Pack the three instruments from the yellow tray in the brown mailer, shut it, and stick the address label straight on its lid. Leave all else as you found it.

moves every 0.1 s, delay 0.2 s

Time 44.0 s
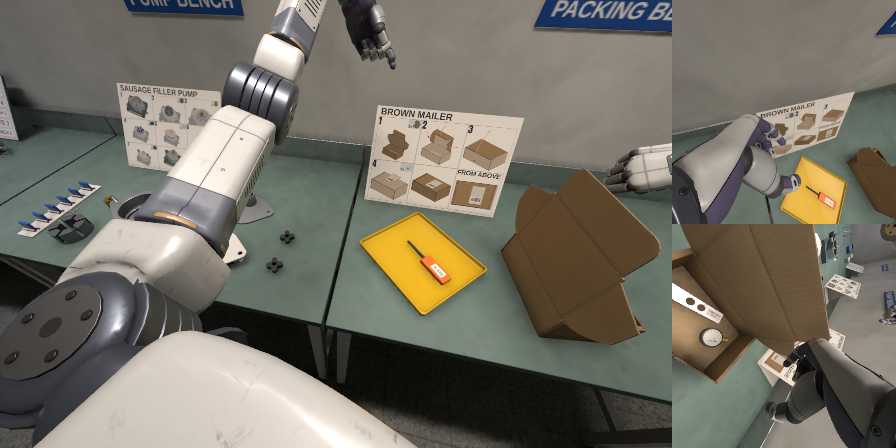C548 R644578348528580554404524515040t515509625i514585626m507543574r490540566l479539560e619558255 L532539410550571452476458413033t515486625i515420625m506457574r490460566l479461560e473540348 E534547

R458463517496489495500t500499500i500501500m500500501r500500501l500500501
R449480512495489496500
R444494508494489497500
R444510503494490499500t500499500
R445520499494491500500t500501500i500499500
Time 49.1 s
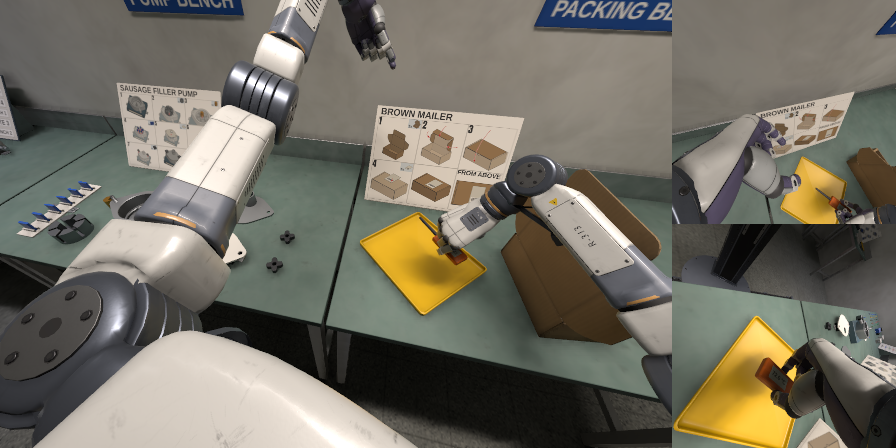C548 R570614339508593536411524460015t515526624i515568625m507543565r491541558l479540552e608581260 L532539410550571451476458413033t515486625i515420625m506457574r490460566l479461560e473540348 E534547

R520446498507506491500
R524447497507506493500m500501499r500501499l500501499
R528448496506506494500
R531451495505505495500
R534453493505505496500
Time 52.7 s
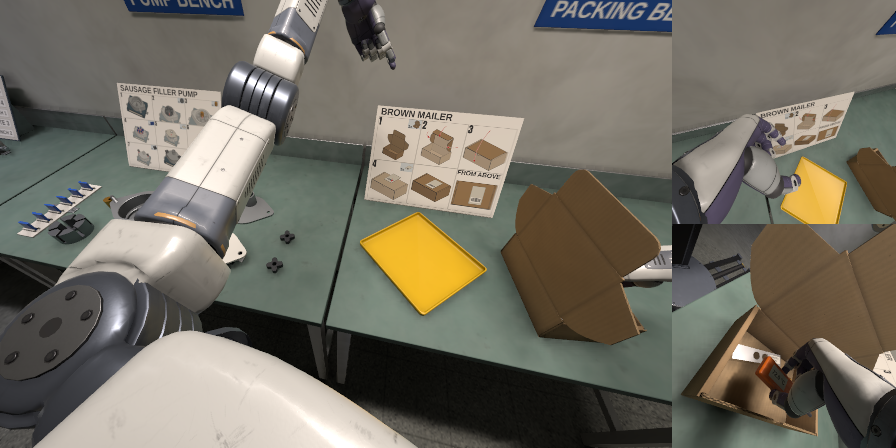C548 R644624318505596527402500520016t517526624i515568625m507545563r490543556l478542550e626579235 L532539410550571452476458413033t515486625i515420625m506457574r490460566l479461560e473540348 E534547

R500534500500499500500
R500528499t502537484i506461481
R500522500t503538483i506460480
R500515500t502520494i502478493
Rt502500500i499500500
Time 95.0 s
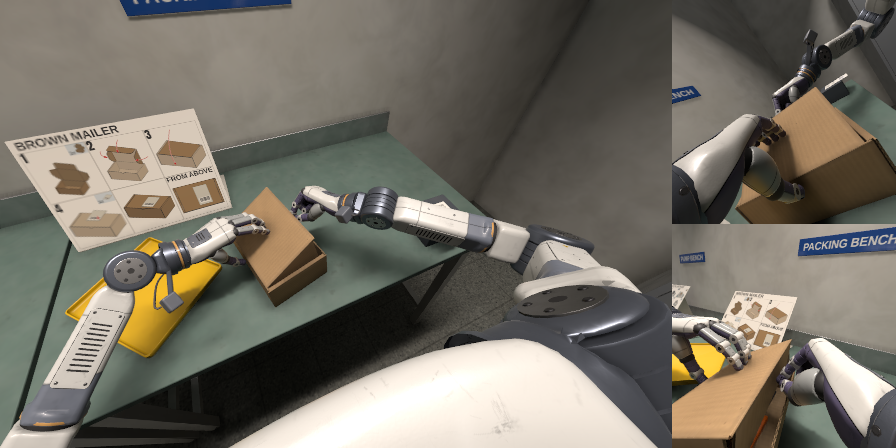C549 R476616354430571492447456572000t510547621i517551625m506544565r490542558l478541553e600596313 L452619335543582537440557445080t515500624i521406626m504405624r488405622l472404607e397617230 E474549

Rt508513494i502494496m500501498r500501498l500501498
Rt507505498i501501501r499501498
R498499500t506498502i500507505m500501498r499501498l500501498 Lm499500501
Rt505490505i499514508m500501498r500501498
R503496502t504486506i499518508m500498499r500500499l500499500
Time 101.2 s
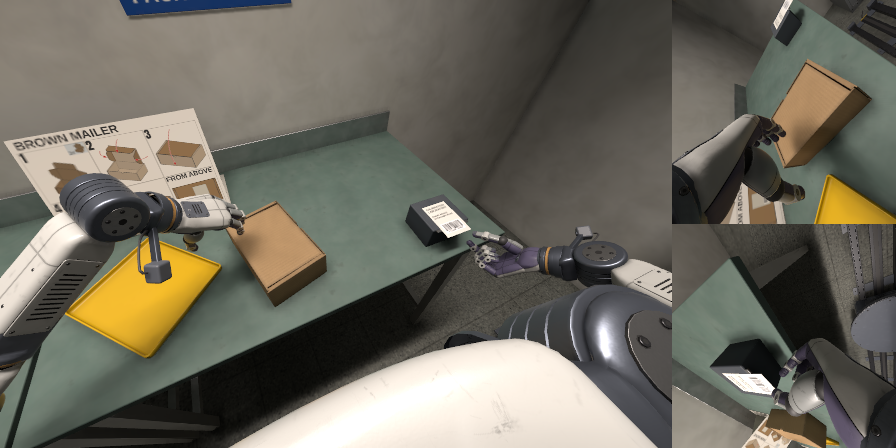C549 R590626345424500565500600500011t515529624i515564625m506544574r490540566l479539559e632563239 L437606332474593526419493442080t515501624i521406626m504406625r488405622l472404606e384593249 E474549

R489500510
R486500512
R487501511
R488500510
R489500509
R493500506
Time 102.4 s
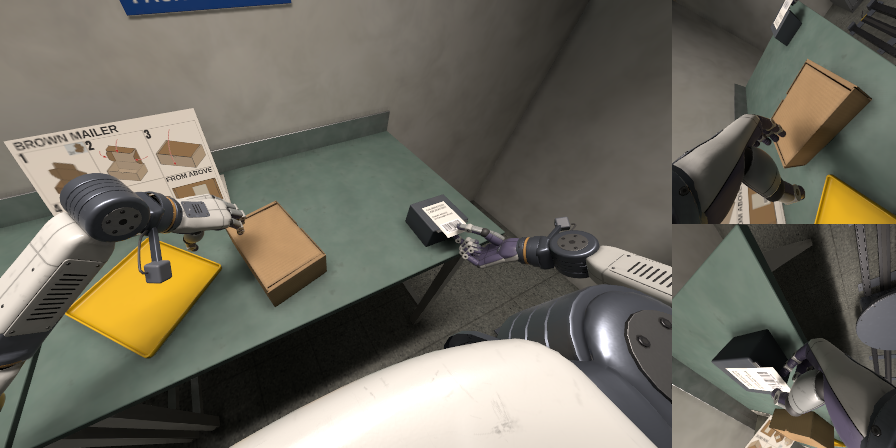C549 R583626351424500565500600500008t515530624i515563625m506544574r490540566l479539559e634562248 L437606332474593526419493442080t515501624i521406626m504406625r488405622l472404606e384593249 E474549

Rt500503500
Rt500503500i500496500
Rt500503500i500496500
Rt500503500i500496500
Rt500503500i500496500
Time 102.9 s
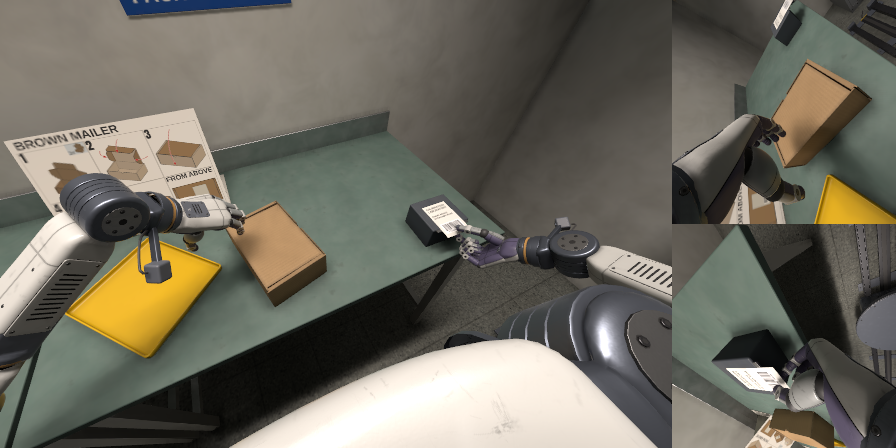C549 R583626351424500565500600500000t515535624i516558625m506544574r490540566l479539559e634562248 L437606332474593526419493442080t515501624i521406626m504406625r488405622l472404606e384593249 E474549

Rt500498500i501496500
Rt500499500
Rt501511497i502489496m500500499r500500499l500500499
R500499500499500500500t500504500i500498500m500500501r500500501l500500501
R500492500496500499500t500503499i500496499l500500501e502488502
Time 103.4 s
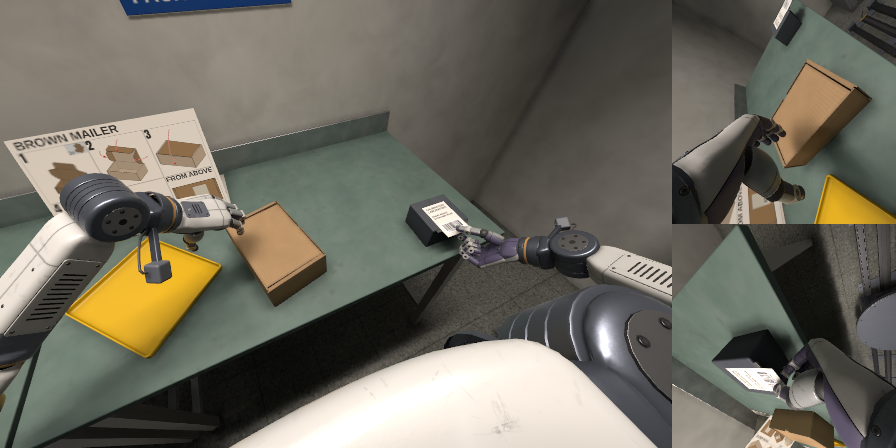C549 R583626351424500565500600500000t515536624i517553626m506544574r490540566l479539559e634562248 L437606332474593526419493442080t515501624i521406626m504406625r488405622l472404606e384593249 E474549

R500484500493500497500t503519492i504479490m500500498r500500499l500500499
R499478500491500496500t505534481i508465477r500500497l501500497
R497477500491498496500t506539476i509462471m500500497
R485479501492493497500t506538476i509463472m500500497r500500497l501501497
R473483503494487499500t507538476i509462472m500500497r500500497
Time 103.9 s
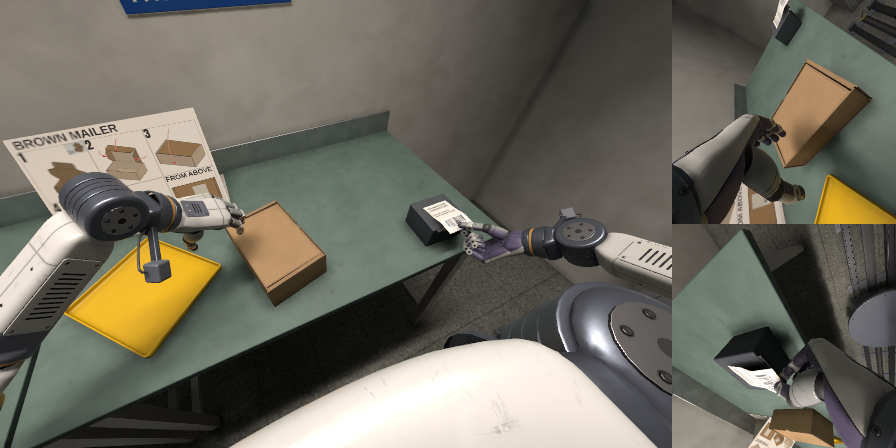C549 R583621351424507565503600492000t515540623i517549625m506544572r490540565l479539558e635554250 L437606332474593526419493442080t515501624i521406626m504406625r488405622l472404606e384592249 E474549

R462488504496482500500t507537477m500500497r500500497l500500498
R459491505498481501500i509461472m500500497r500500497l500500498
R457493504499480502500
R457493504499480502500t508536478m500500497r500501497l500501498
R457493504499479502500
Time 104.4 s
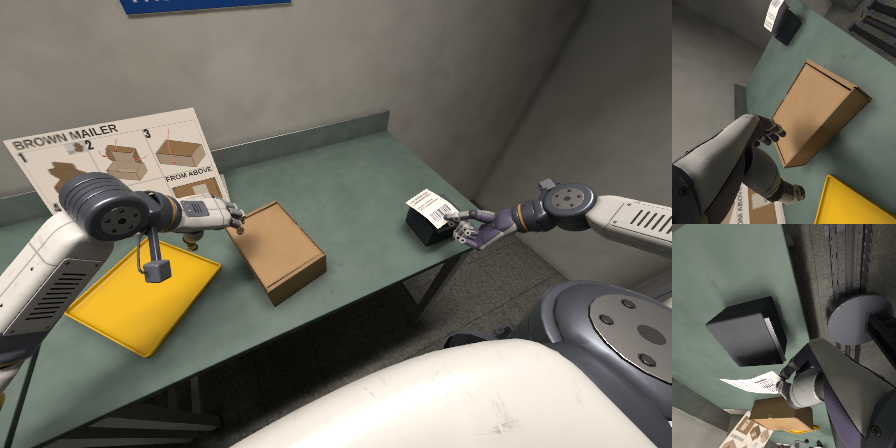C549 R569613351412515546509598484000t513542622i517550625m506544568r490540560l479540555e635548262 L437606332474593526419493442080t515501624i521406626m504406625r488405622l472404606e384592249 E474549

R457493505499480502500i509460471m500500497l500501498
R456493505499480502500
R456494504499480501500m500501498r500501499
R456494504499479500500
R456494504499480500500
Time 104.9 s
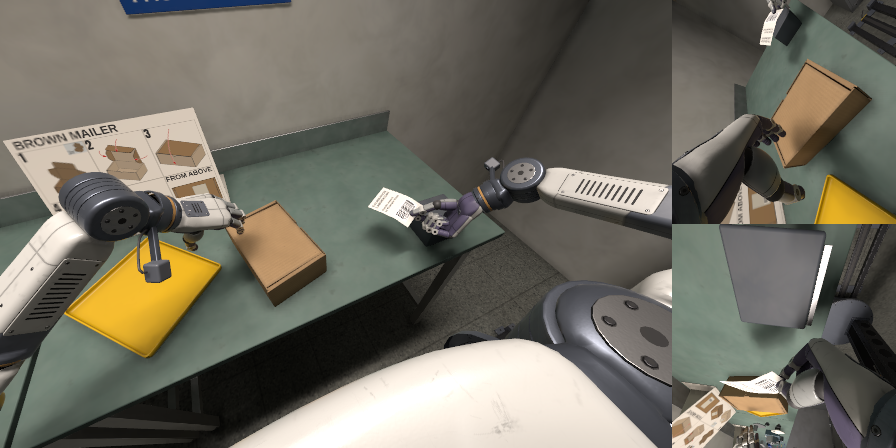C549 R545609352401512510511598486000t513543622i517550625m506544563r490541557l478541552e631552287 L437606332473593526419493442080t515501624i521406626m504406625r488405622l472404606e384592249 E474549

R455495504499480499500t509535478r499501499l500501499
R454496504499480498500
R455496504499481497500e467501550
R454496504499481496500e462498549
R454496503500481495500e457498547
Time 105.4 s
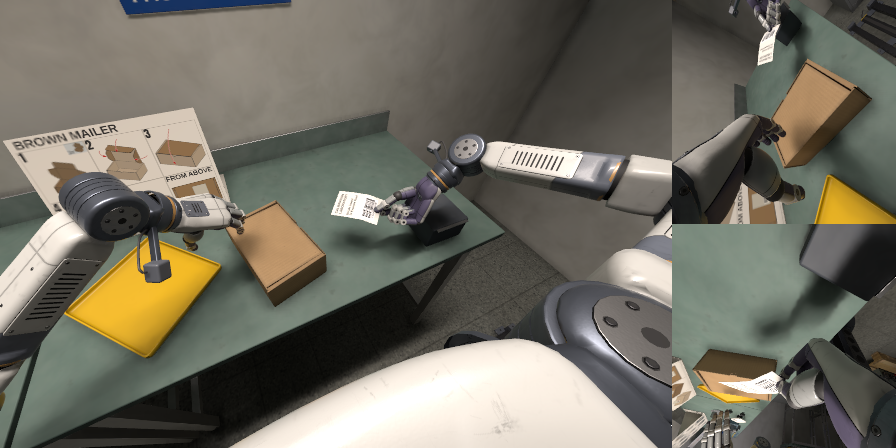C549 R523607353404514475517598489000t514543622i517550625m506545563r490542556l478542551e618555311 L437606332473593526419493442080t515501624i521406626m504406625r488405622l472404606e384592249 E474549

R454498503500480494500e453498545
R455498503500481494500 L500500500
R455498503499481493500
R454498502500482493500
R453498502500482492500
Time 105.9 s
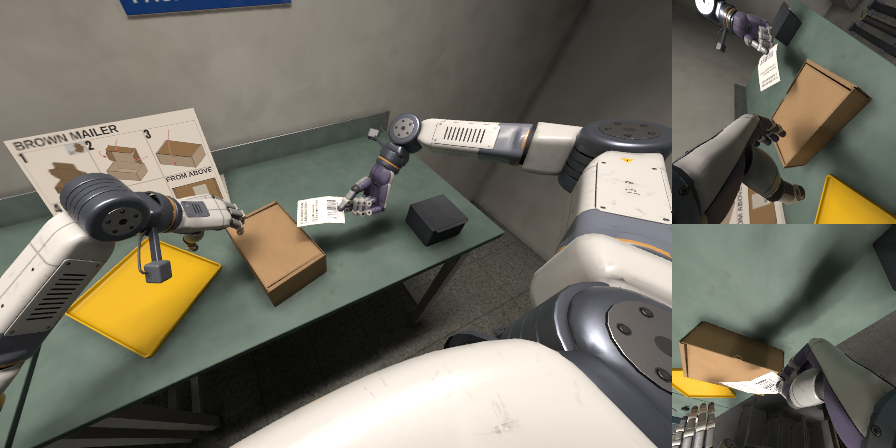C549 R503606353417521448527596495000t514543622i517550625m506545563r490542556l478542551e600554329 L437606332473593526419493442080t515501624i521406626m504406625r488405622l472404606e384593249 E474549

R454499502500482493500
R454499503500481493500e429495521
R455499502500481493500
R456498502500482493500
R462499500500485494500
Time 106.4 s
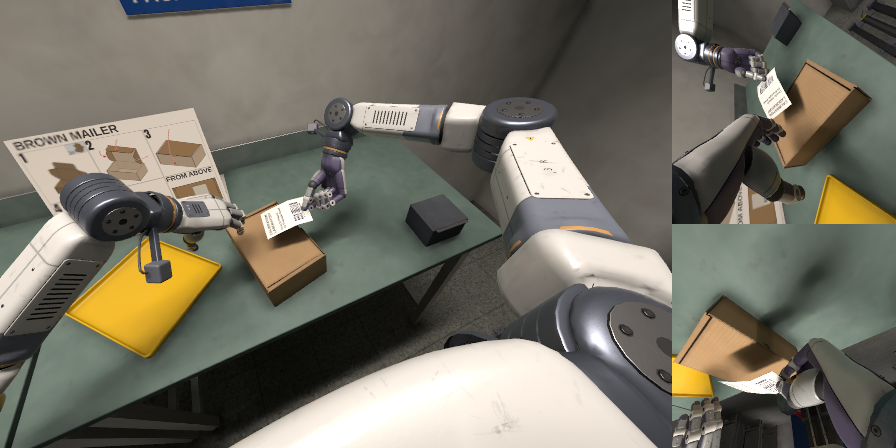C549 R480606354444530423540591506000t514543622i517550625m506545563r490542556l478542551e561552344 L437606332473593526419493442080t515501624i521406626m504406625r488405622l472404606e384593249 E474549

R470499500500488495500t510535479i510460471r500501500
R483500500500493497500
hold
hold
R501500500
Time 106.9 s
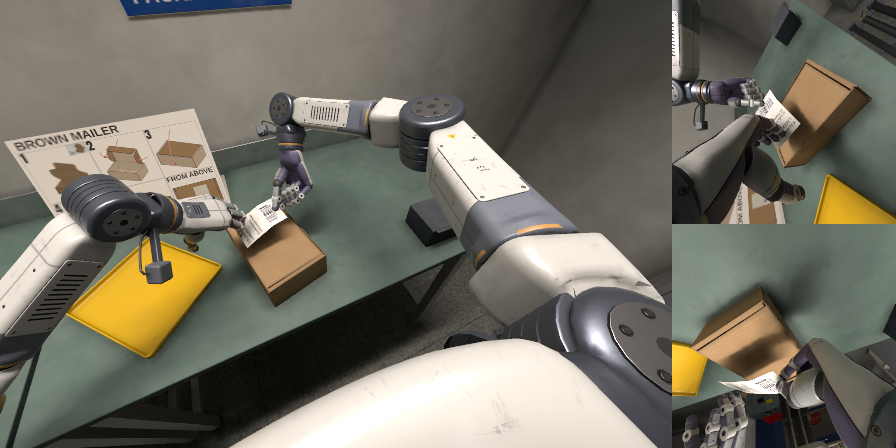C549 R466606354464533413546588515000t514543622i517550625m506545563r490543556l478542551e539553344 L437607332474593526419493442080t515501624i521406626m504406625r488405622l472404606e384593249 E474549

hold
R499501500502500498500
R499503500504500494500
R500504499507501490500
R500505499509501487500
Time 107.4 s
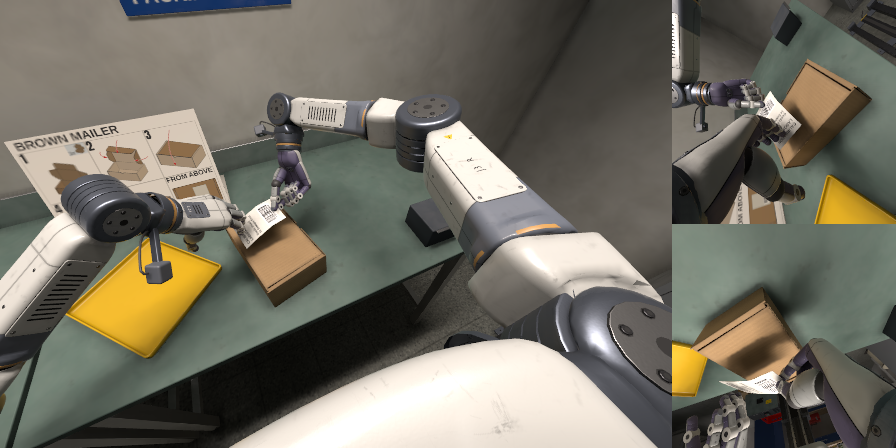C549 R466606354464534413546587515000t514543622i517550625m506545563r490543556l478542551e538553344 L437607332474593526419493442080t515501624i521406626m504406625r488405622l472404606e384593249 E474549

R500506500510500486500
R499507499510500486500e482489497
R499507500510501486500e482488496 L501503501
R499507499510501485500 L504508503
R500507499510500485500 L506513505
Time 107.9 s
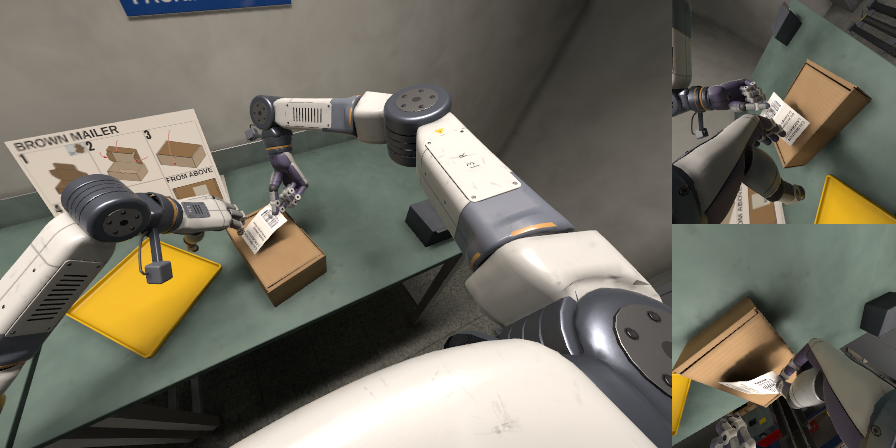C549 R466610354474555421565571528000t514543622i517550625m506545563r490543556l478542551e531547343 L437606332474593526419493442080t515501624i521406626m504406625r488405622l472404606e384593249 E474549

R499508499510500486500 L506515506
R499508499510500486500 L506515506
R499508499510501486500 L506515505
R499507499509501486500 L506514505
R499506499508500488500t511535479 L505513504
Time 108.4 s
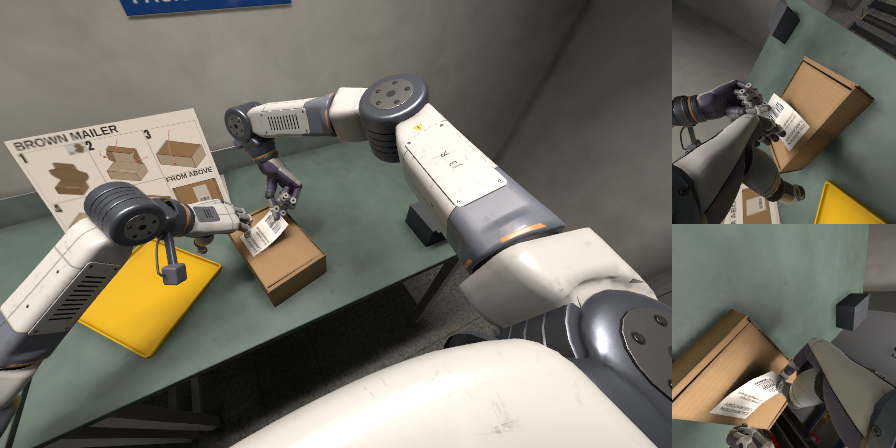C549 R466614354487571430578550537000t514543622i517550625m506545563r490543556l478542551e523545340 L440612334474593526419493442080t515501624i521406626m504406625r488405622l472404606e386595249 E474549

R499504499505500492500 L503511503
R500502499503500496500 L502510501
L501509500
L501509500
L500507500
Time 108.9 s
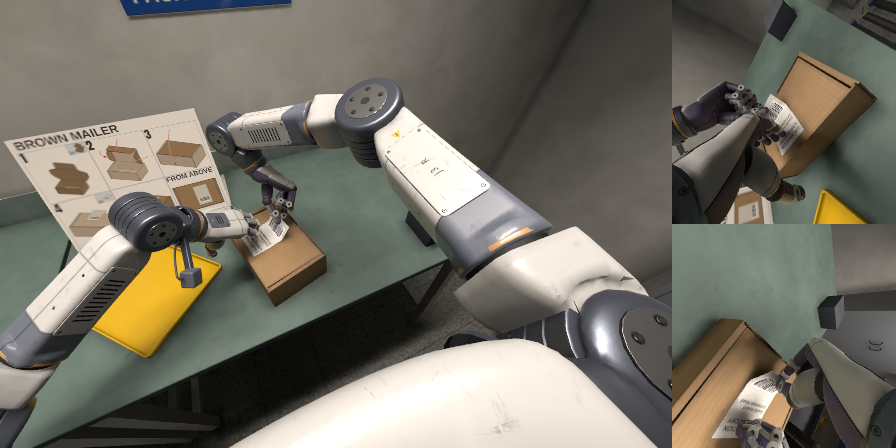C549 R466617354500579439586531541000t514542622i517550625m506545563r490543556l478542551e516546337 L442619336474593526419493442080t515501624i521406626m504406625r488405622l472404606e389598249 E474549

L499507500
hold
R500501501
Li502499500
hold
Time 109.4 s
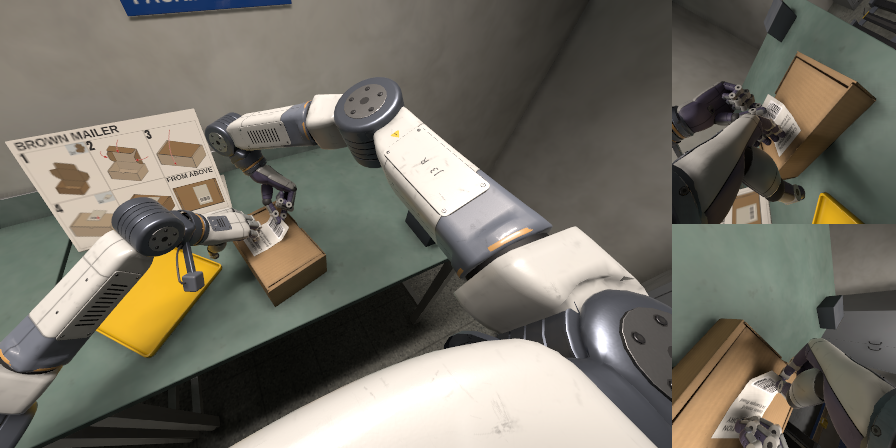C549 R466616354500580439586531541000t514542622i517550625m506545563r490543556l478542551e516546338 L442620336475593527418495442080t515501624i520406626m504406625r488405622l472404606e388599249 E474549

Li502498500
hold
R500501502 Li502498500
hold
Li503498499
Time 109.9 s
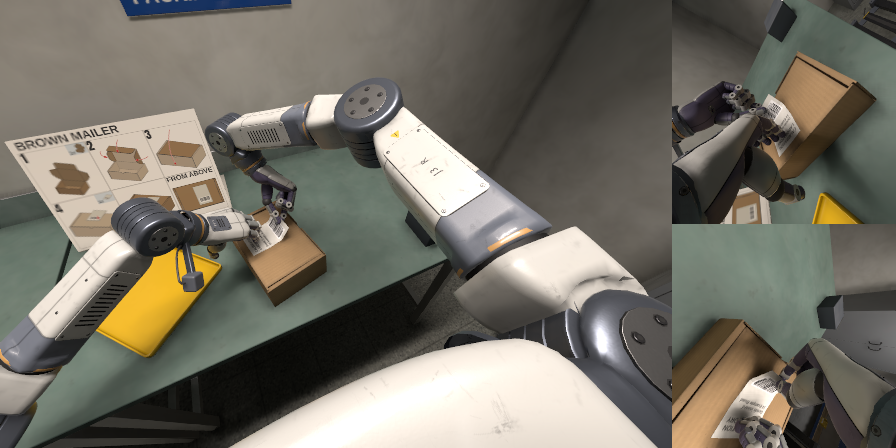C549 R466616354500579439586531541000t514542622i517550625m506545563r490543556l478542551e516546338 L442620336475593528418495442080t515501624i520406626m504406625r488405622l472404606e388599249 E474549

hold
Li503498500
hold
Rt509527486i508468480
R499501502t503510496i502488495
Rt500499500i500501500
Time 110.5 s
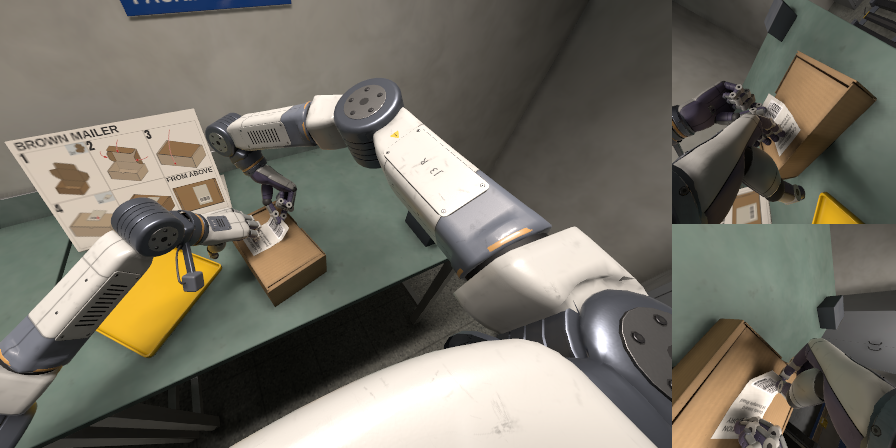C549 R466617354500579439586531541000t514542622i517550625m506545563r490543556l478542551e516546338 L442620336475593528419495442080t515501624i521406625m504406625r488405622l472404606e388599249 E474549

R499501503t500497500i499503500
Rt501500500i500501500 Li503498500
R499501503t501498500i500501500
Rt500493500i499507499m500500502r500499501l500499501
R498500503t501490501i499512499r500500503
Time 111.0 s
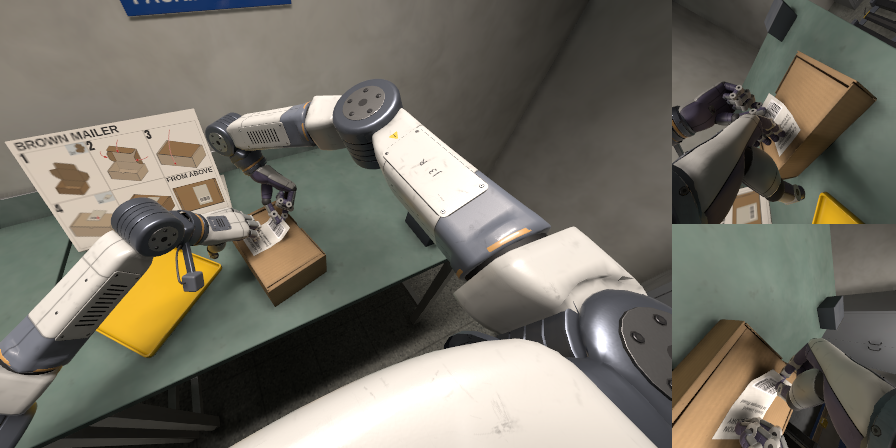C549 R466617355500579439586531541000t514540623i516554625m506545563r490543556l478542551e515546338 L442620336475593528419495442080t515501624i521406625m504406625r488405622l472404606e388599249 E474549

Rt501494501m500499507r500499504l501498505
R500500503t501495501i499511500m500499504r500497505l501499503
R503500504t500497501i499509500m500499507r500498506l501499505 Li502502501
R505500505i499508501m500500505r500499505l500499504 Li502504501
R507500506i499506501m500499504l500499504 Li502506501
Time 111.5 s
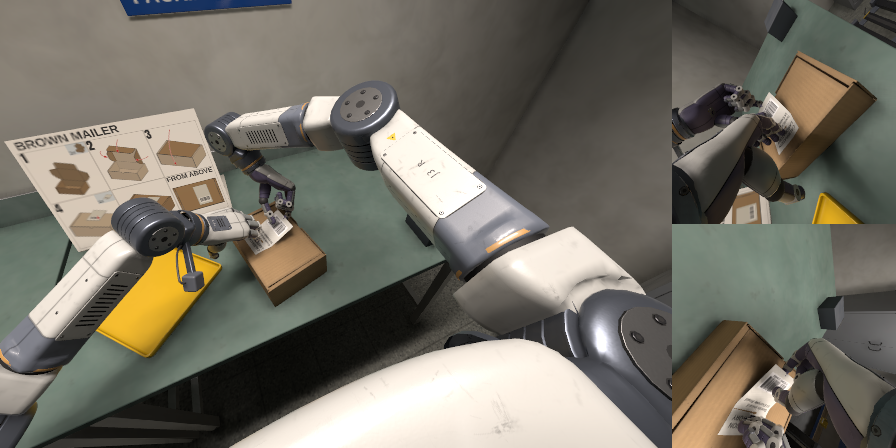C549 R465617355500579439586531541008t515531624i516564624m506544568r490541560l478540555e515547337 L442620336475593528419495442082t515501624i521402625m504406625r488405622l472404606e389599249 E474549

R508500507t500499500m500500502r500500502 Li502508501
R509499508i499503501l501500501 Li502510502
R510499509i500497501 Li501511502
R510499509i500495500 Li501511502
R508499507i500495500 Li501511502
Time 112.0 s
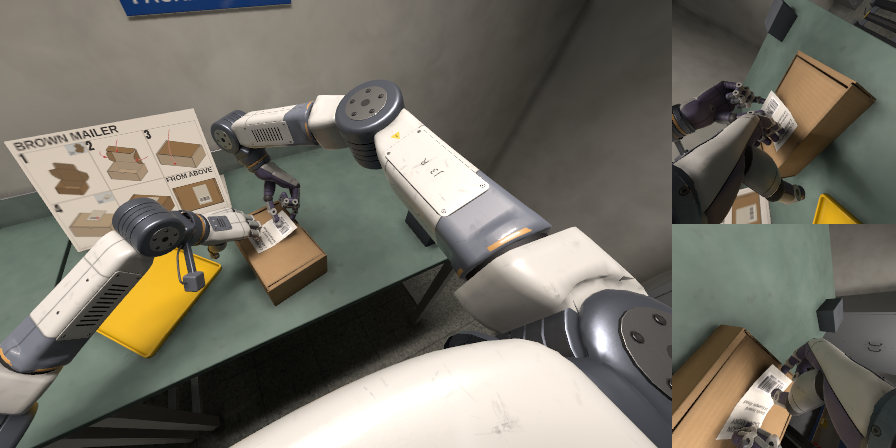C549 R468617357500579439586531541014t515528624i515571625m506543574r490540566l478539559e516547338 L442620336475593527419495442083t515501624i522400624m504406625r488405622l472404606e388599248 E474549

Li501511501
Li501511501
Li501512501
L497505500498500502500
hold
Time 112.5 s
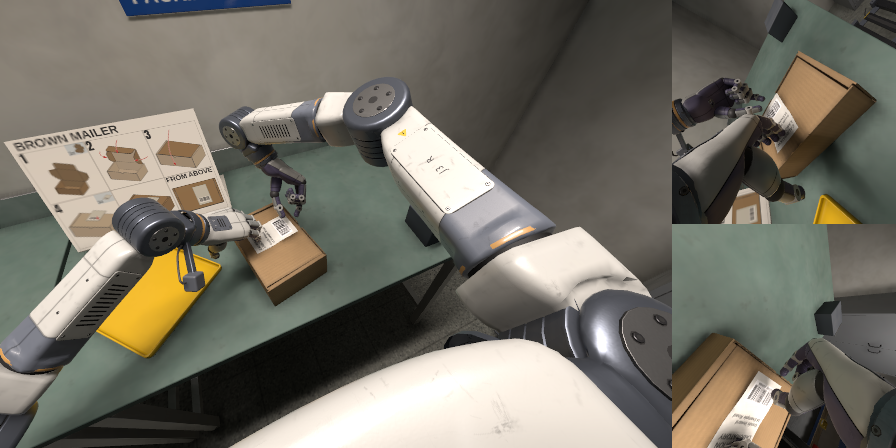C549 R471616360500579439586531541012t515528624i515566626m506543574r490540566l479539559e518546339 L442620336475593528418495442081t515501624i521405625m504406625r488405622l472404606e388599248 E474549

hold
hold
hold
R498501500 Li501509502
hold
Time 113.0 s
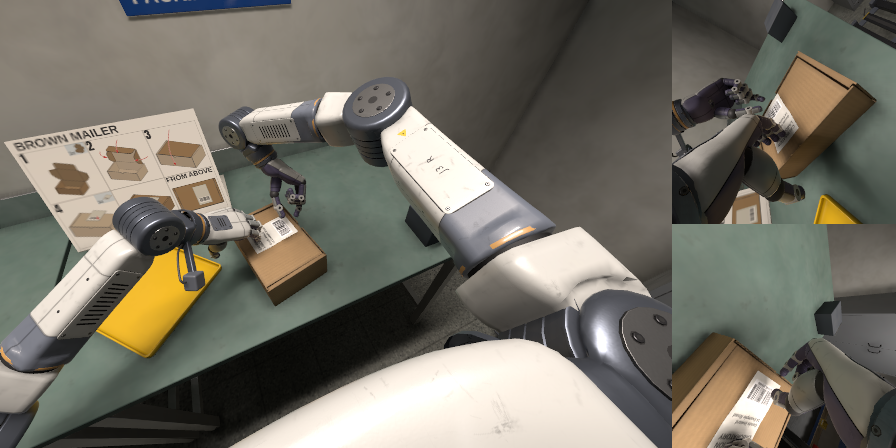C549 R471616360500579439586531541011t515528624i515566626m506543574r490540566l479539559e518546339 L442620336475593527418495443080t515501624i521406625m504406625r488405622l472404606e388599249 E474549

hold
hold
R508501505502501504500i500498499e516491505
R519502510504502508500t501506499i501492498r500500499e535485510
R533508517505504514500t500503500i500497500r500501500 Li501509500
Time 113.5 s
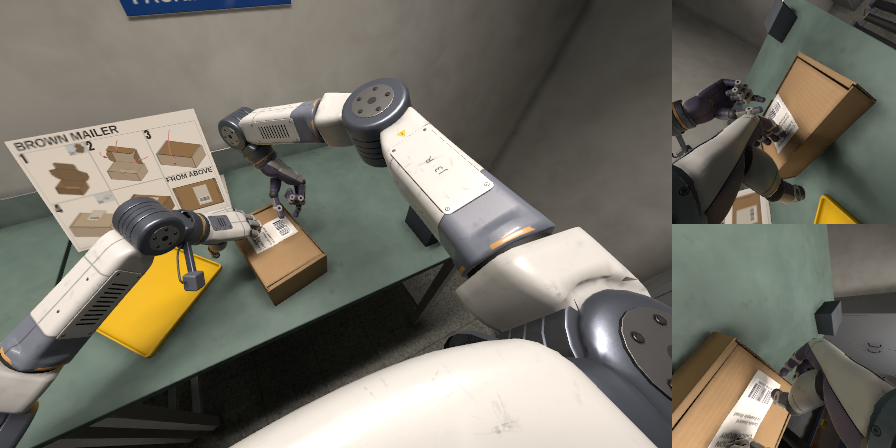C549 R471616360500580439586532541011t515528624i515566626m506543574r490540566l479539559e518546339 L442619336475593528418495443080t515501624i521406626m504406625r488405622l472404606e388599249 E474549

R539519520502505517500t501509498i502491498m500500499r500500499l500500499
R530533516497506516500t500501501i500500501m500500501r500500501l500500501
R514542509493506513500t500508498i501492498m500500499r500500499l500500499
R497535500493505509500t499498501i499503501m500500501r500500501l500500501 Li502506501
R488520494496504505500 L496506499i502505501
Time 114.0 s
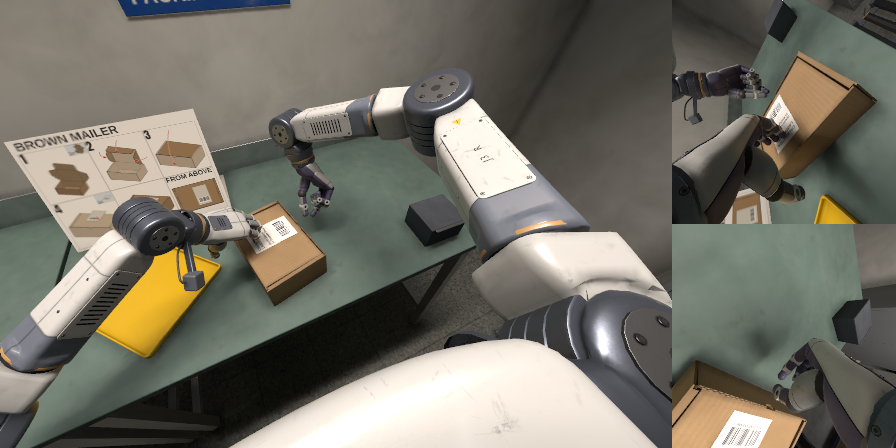C549 R484625367476578442579550535001t516535624i516559625m507543574r490540566l479539559e541545344 L442619336475593528418495443079t515501624i521408625m504406625r488405622l472404606e388599249 E474549

R484507490e494503500 L501506503
R486503490500501501500e492499500 L507506507i501505501
R491500495 L511506510
L512506512i501498500
L514507513i501493500
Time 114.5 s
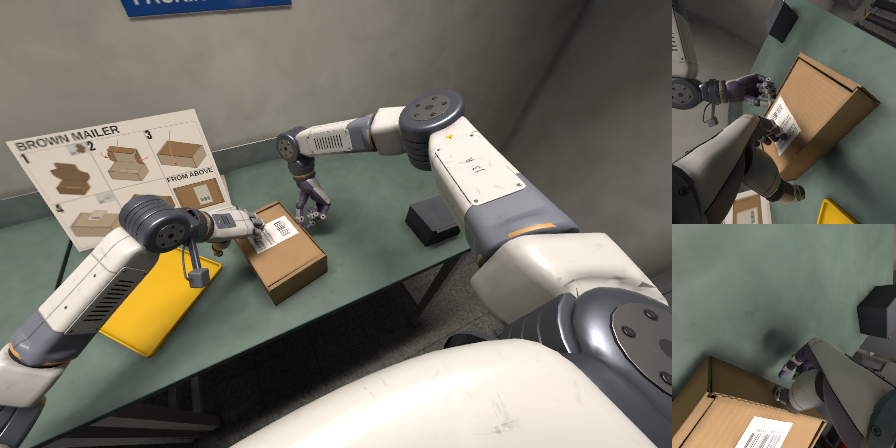C549 R479633364468573440577557529002t515535624i516560625m507543574r490540567l478539560e542553345 L444620338475593528418495443076t515501624i521415626m504406625r488405622l472404606e390600251 E474549

L514506512i501489499
R499501500t501497501 L514506511i502487499
Rt501496501 L514506512i502484499
Rt501495501 L516505513i502478499
Rt500493502 L518505514i502470498
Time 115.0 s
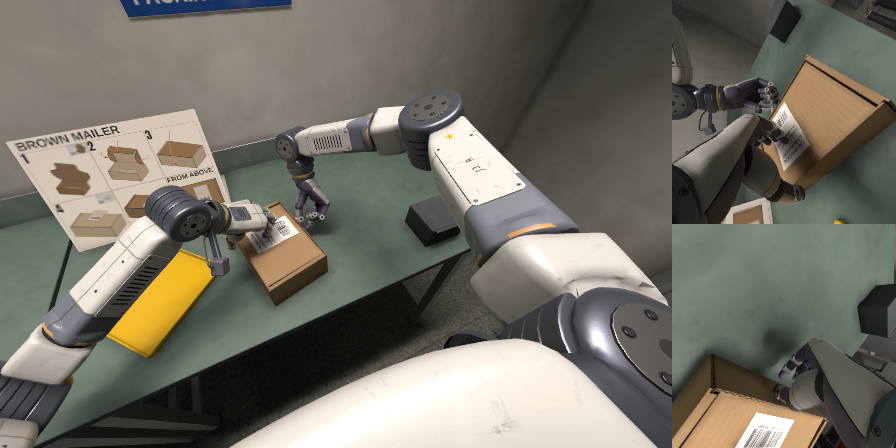C549 R479632364468573440577557529000t515537623i516560625m507543574r490540567l478539560e542552345 L451620344474593527419494442071t515501624i521425625m504406625r488405622l472404606e396599259 E474549

Rt500493502 L515506512i502481496
Rt501493501 L513504511
Rt501494501 L512503509i501497499
L511501509i501501501
Rt500494502 L507501506i501504501
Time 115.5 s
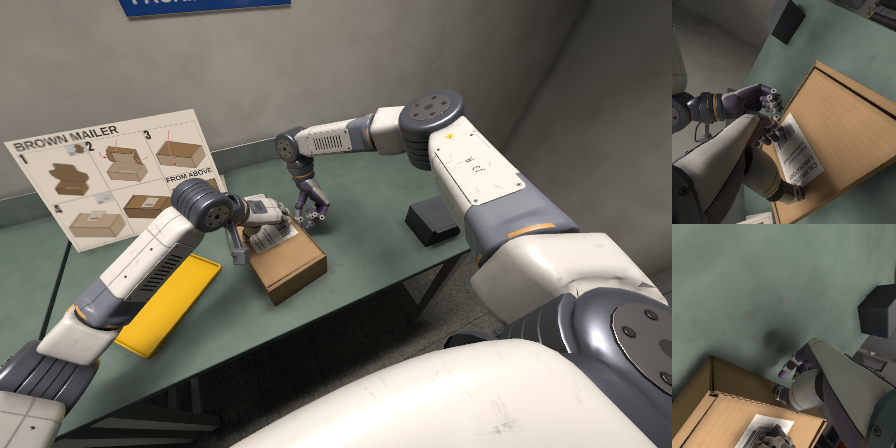C549 R479633363468573440577557529002t515535624i516560625m507543574r490540567l478539560e541552345 L458621349474593526418493442086t515501624i522394623m504406625r488405622l472404606e402599264 E474549

L503501503i500507502
Rt500495501 Li500507502
Li500508502
Li500508501
Li500508501
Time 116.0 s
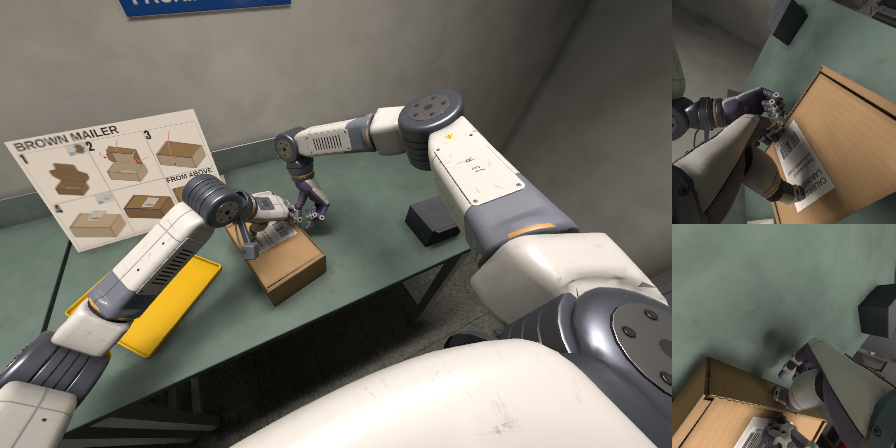C549 R479633363468573439577557529005t516532625i516560625m507543574r490540567l478539560e541552345 L460621350474593526418493443084t515501624i522399624m504406625r488405622l472404606e403599266 E474549

Rt499498500 Li500508501
R502500501t499499500 Li500507501
R509500507t499500500 Li500507501
R518498513t499499500i500502500 L498501500i500507501
R524489515t500501499 L498492500
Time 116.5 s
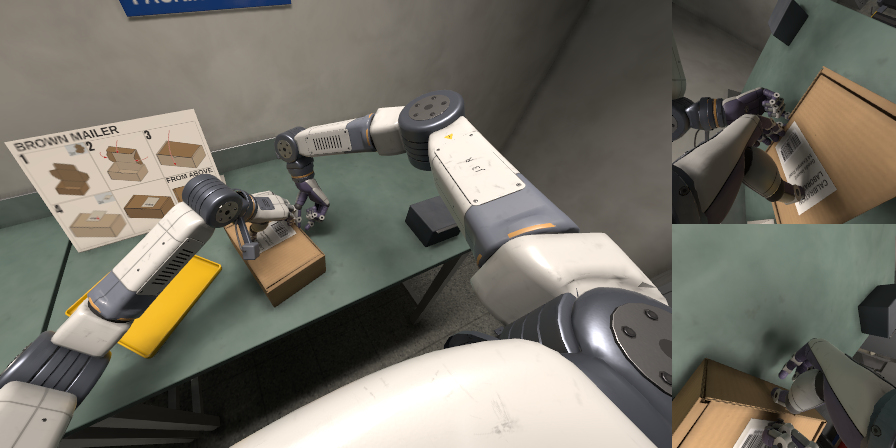C549 R480633364468573439577557529007t515530625i516560625m507543574r490540567l478539560e542552345 L461621350474593527418494443081t515501624i521405625m504406625r488405622l472404606e403599266 E474549

R525479512t500498499i499505500 L498481498t500502500i500503501m500498500r500498500l500498500
R521471507 L494471491i500499500
R518469503t500496500i500505500e517479499 L489470482t500504500i500492500m500495500r500496500l500497499
R515469500e516479498 L485474476
R514469500t500495500i500505500 L483480474t500504500i500493499m500495500r500496500l500497498
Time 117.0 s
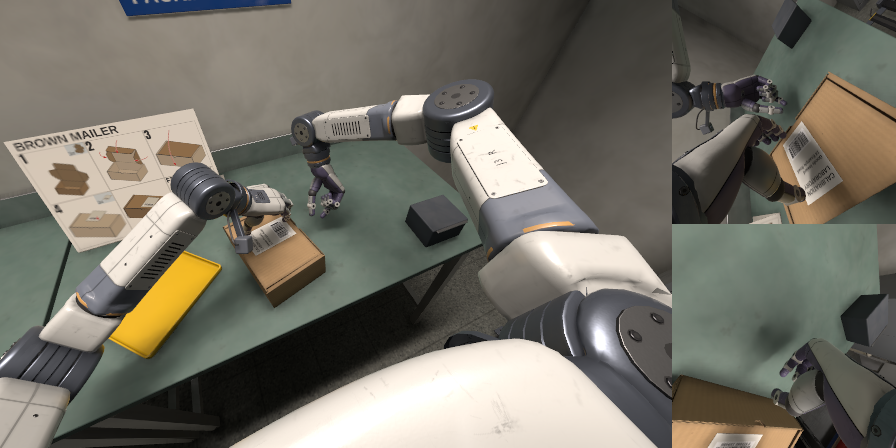C549 R490624368468573439577558529011t515528624i515565625m507543575r490540567l478539560e550549345 L459613348473593526419493442082t515503624i521408626m504404625r488403622l472402606e402596266 E474549

R514469501 L482482474t500503500r500497500
R515469501t500495500i499505500 L483484474t500504499i500495499m500496500r500495500l500496498
R515469501i500504500 L483484474m500497500
R515469501t500495500i500505500 L483484474t500504499i500496499m500496500r500496499l499495497
R514471500 L484485476
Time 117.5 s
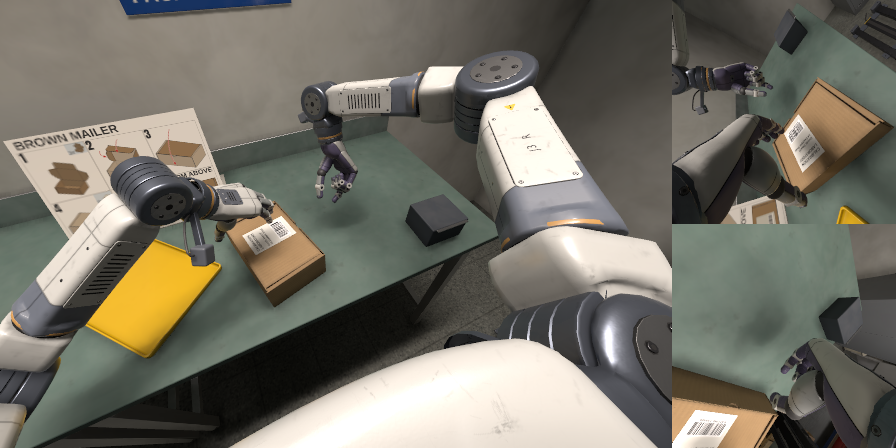C549 R498607369468573440577557529022t515521624i515572625m507543574r490540567l478539560e560538343 L450602334474593526418493442096t515509623i521396625m504397625r488396622l472398604e391593259 E474549

R512475500 L487487480r500498500l500498499
R508484501 L492492488
hold
L500500500
hold
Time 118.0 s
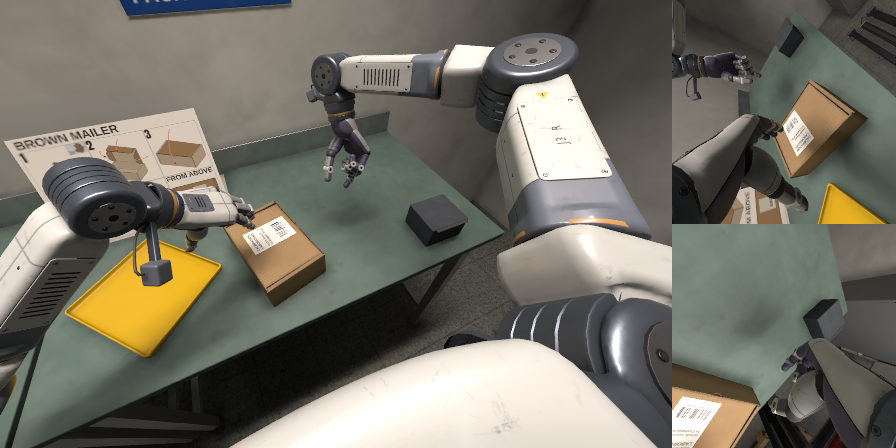C549 R503597369468573440577557529027t515518624i515576625m507543574r490540567l478539560e565534342 L445596326473593526419493442096t515512623i521394624m504394625r488393622l472396603e386591254 E474549

hold
hold
hold
hold
hold
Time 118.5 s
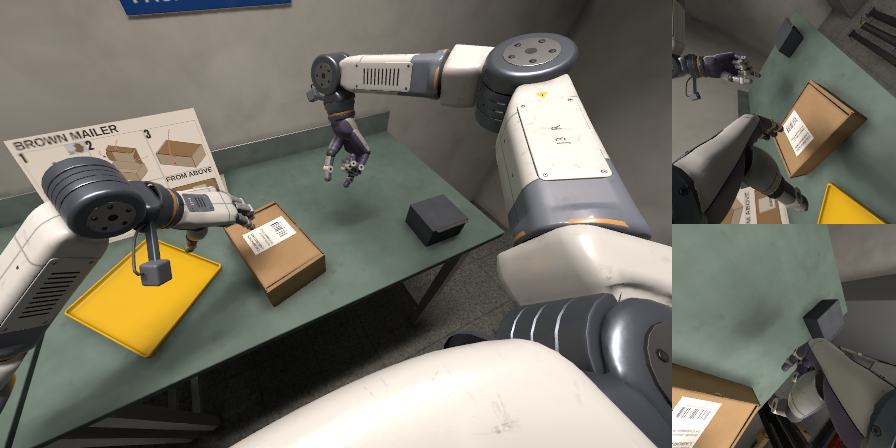C549 R503597369468573439577557529027t515518624i515576625m507543574r490540567l478539560e565534342 L445597326473593526419493442096t515512623i521394624m504394625r488393622l472396602e386591254 E474549

hold
hold
hold
hold
hold
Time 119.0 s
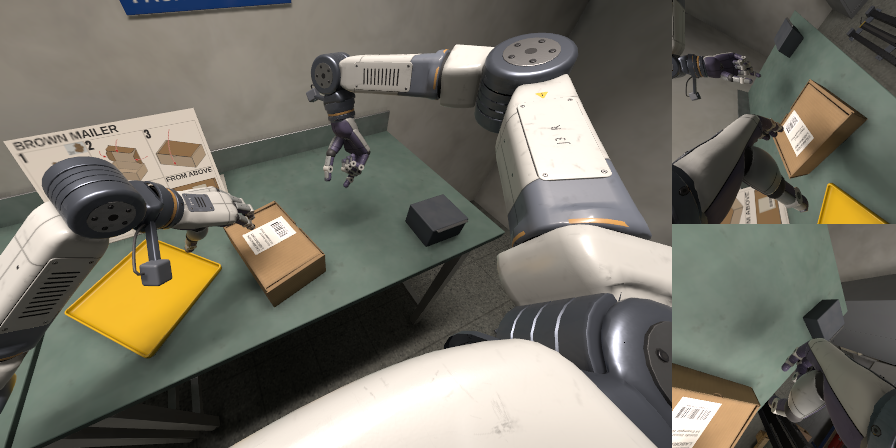C549 R503597369468573439577557529027t515518624i515576625m507543574r490540567l478539560e565534342 L445597326473593526419493442096t515512623i521394624m504394625r488393622l472396602e386591254 E474549

hold
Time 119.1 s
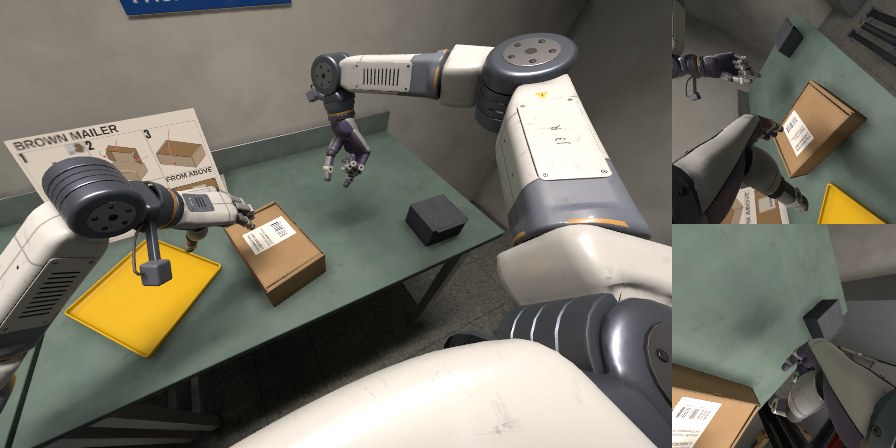C549 R503597369468573439577557529027t515518624i515576625m507543574r490540567l478539560e565534342 L445597326473593526419493442096t515512623i521394624m504394625r488393622l472396602e386591254 E474549

hold
hold
hold
hold
hold
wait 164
done
